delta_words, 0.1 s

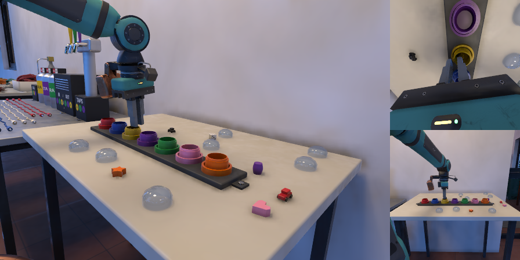R -157 136 649, 4 100 8, -53 9 -84, 13. Camera 191, 1 23 97, 100 -4 0

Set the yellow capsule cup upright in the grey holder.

R left 1 up 6 near 1 tipnear 1 tipright 1
